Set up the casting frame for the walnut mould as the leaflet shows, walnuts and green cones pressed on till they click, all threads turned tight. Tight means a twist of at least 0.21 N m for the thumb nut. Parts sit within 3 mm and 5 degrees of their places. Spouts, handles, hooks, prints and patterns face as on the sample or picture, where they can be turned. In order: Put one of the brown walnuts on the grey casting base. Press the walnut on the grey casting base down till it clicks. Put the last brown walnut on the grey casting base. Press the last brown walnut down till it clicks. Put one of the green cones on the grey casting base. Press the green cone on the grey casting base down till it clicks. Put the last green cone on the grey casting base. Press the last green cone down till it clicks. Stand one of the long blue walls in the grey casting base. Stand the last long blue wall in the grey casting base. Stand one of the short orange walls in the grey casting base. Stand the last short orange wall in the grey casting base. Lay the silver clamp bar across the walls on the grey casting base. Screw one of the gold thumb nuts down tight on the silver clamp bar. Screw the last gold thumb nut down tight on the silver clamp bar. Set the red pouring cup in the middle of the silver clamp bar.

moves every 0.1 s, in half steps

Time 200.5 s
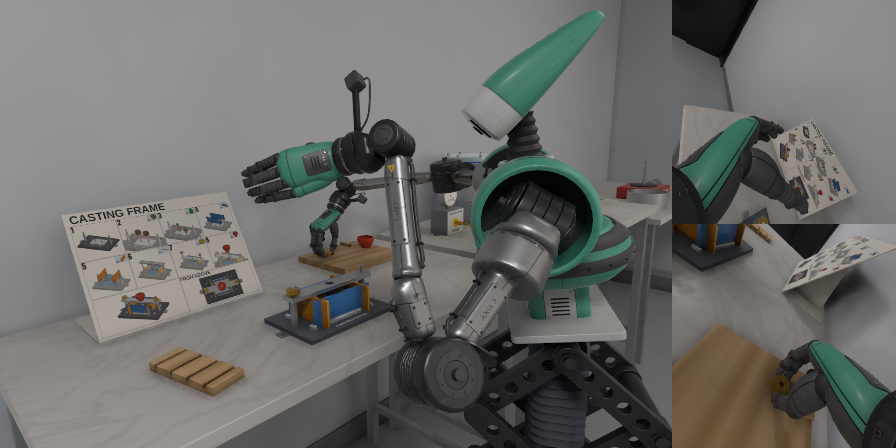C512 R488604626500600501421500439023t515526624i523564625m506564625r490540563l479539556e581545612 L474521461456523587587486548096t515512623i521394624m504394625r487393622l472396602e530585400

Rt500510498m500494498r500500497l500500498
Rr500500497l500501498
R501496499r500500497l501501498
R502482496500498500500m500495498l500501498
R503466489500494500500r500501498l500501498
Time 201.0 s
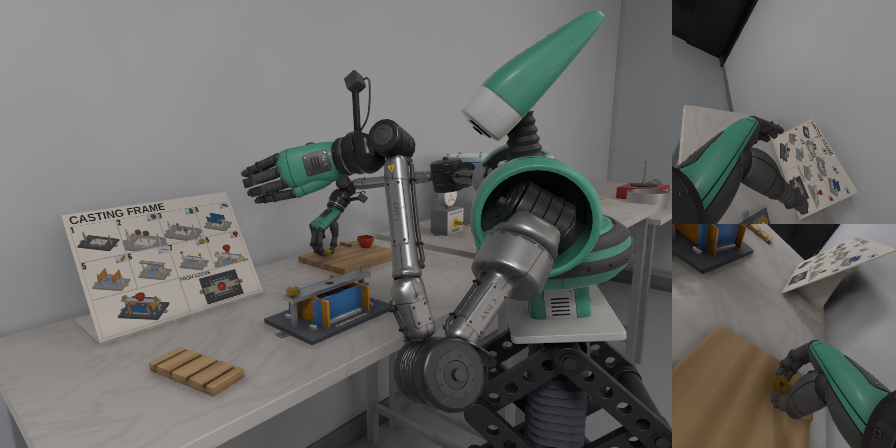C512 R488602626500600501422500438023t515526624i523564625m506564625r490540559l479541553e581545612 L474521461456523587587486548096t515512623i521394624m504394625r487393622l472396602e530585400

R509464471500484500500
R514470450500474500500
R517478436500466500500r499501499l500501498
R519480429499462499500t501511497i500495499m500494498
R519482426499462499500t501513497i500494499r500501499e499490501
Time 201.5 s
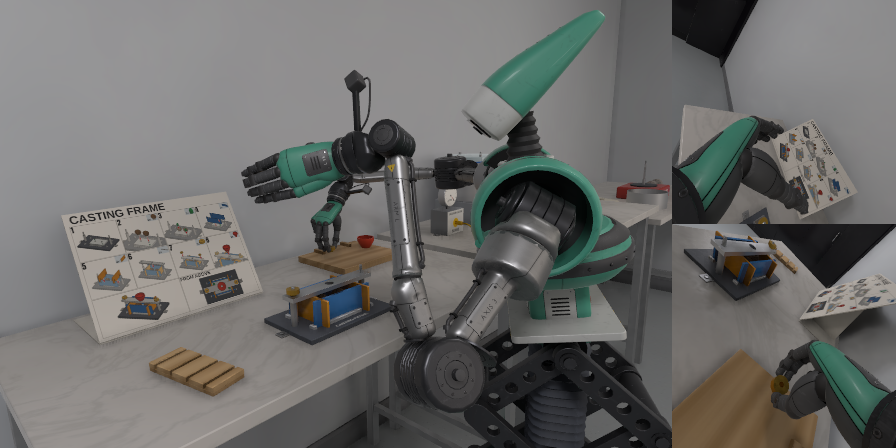C512 R492596612500600501440500420022t515526624i524564625m506564625r490541557l478542551e584543613 L474521461456523587587486548096t515512623i521394624m504394625r487393622l472396602e530585400

R519482426499460499500t501514496i499493498m500493497r500501499e501488499
R519482426500460500500
R519484426500460500500t501511497i499495498r500501499
R518484427499462499500t500510498i499496499m500495498
R518484427499462499500
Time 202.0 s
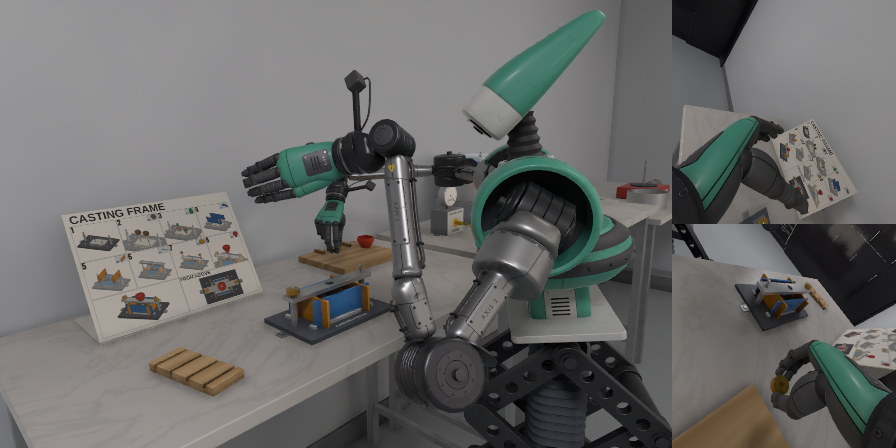C512 R496592593500600501470501405022t515526624i524563625m506564625r490543556l478542550e583541613 L474521461456523587587486548096t515512623i521394624m504394625r487393622l472396602e530585400

R518482427499460499500t500510498
R521482427499460499500
R519482426499460499500e478490490
R519484426500462500500t501511497i499495499m500494498e478488490
R518482427500462500500t501513497i499494499e476490489
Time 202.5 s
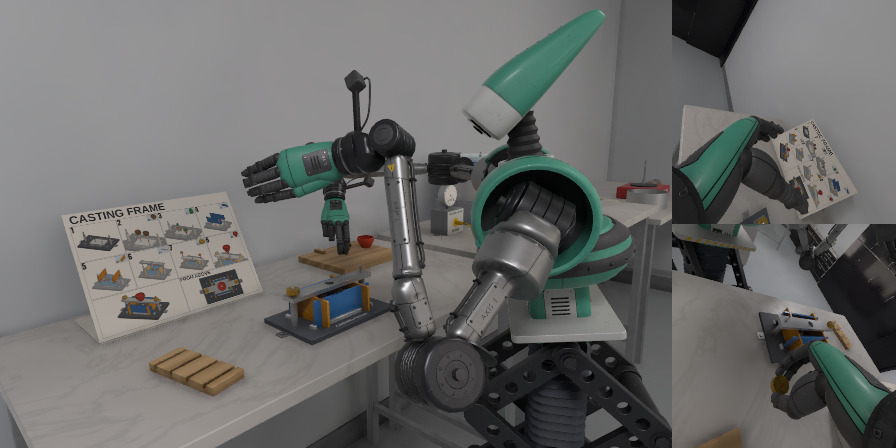C512 R501588574499600501505501400022t515526624i524564625m506564625r490543556l478542550e578539611 L474521461456523587587486548096t515512623i521394624m504394625r487393622l472396602e530585400

R519484429499462499500t501514496i499493498m500493497e472494487
R518482427499460499500t501509498i499495499m500495498e470494484
R518484427499460499500e471494483
R519482426500460500500e466494480
R519482426500462500500e463492477
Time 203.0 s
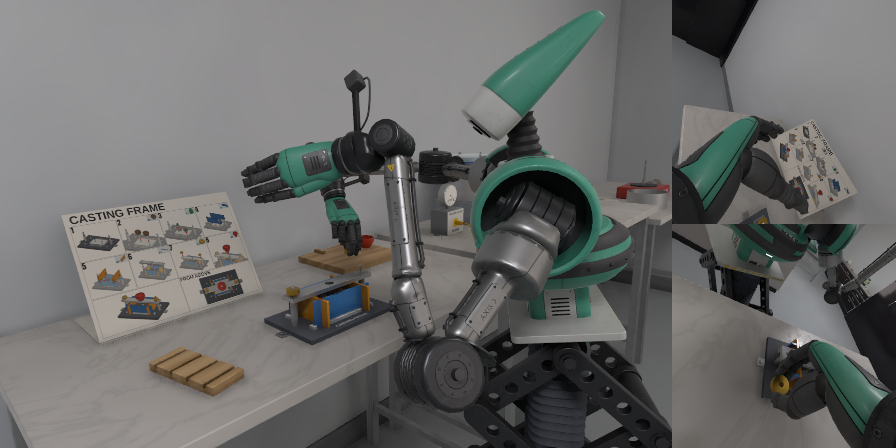C512 R505583556499600501538501408022t515526624i524564626m506564625r490543556l478542550e571537607 L474521461456523587586486548096t515512623i521394624m504394625r487393622l472396602e530585400

R519484426499462499500e460494474
R518482427499462499500e460492471
R518484433500464500500e463490471
R516486440500466500500
R511500455499476499500
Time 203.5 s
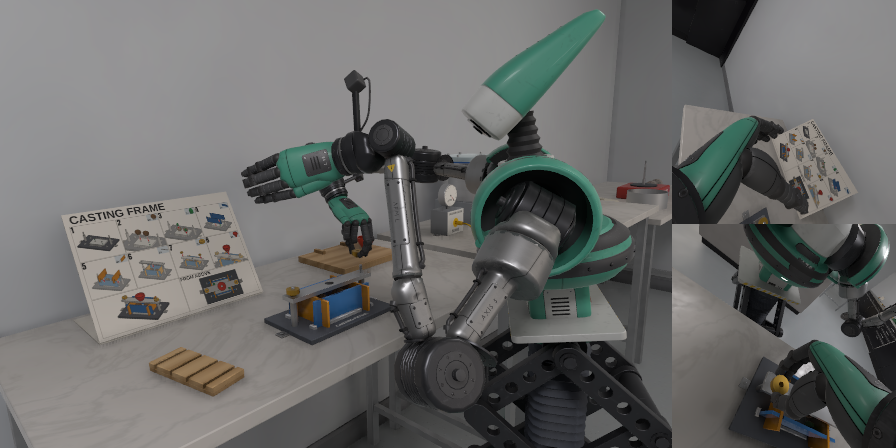C512 R510580539500600501565501424022t515526624i524564626m506564625r490543556l478542550e561535600 L474521461456523587586486548096t515512623i521394624m504394625r487393622l472396602e530585400

R507510472499486499500
R503512489499494501500
R502504496499498501500
hold
hold
hold
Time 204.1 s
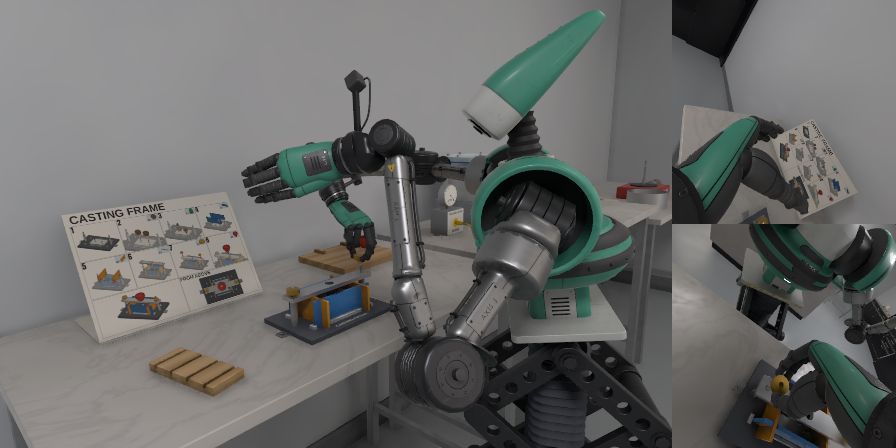C512 R510582536500600500568500427022t515526624i524564626m506564625r490543556l478542550e559536598 L474521461456523587587486548096t515512623i521394624m504394625r487393622l472396602e530585400

R503500503
R507500505501500499500
R507502505
R504506502
R501508501
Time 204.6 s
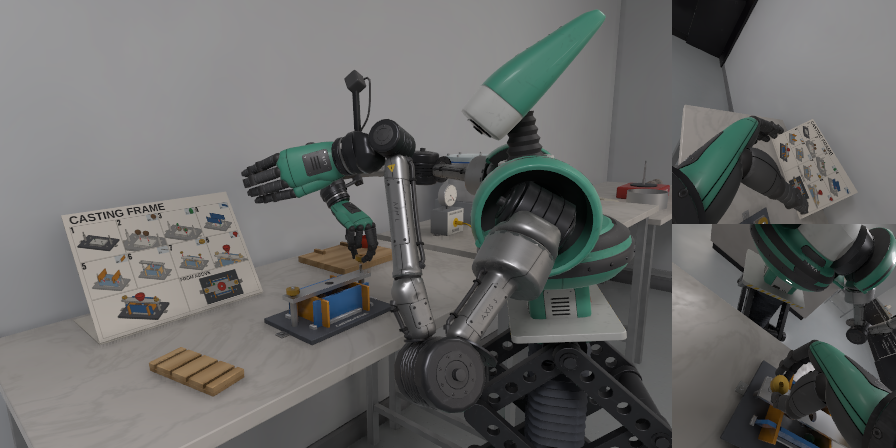C512 R511583537500600500568500427022t515526624i524564626m506564625r490543556l478542550e560537598 L474521461456523587587486548096t515512623i521394624m504394625r487393622l472396602e530585400

R500510500
R500510500
R500510500
R500508500
R500498500t500511498i499494498
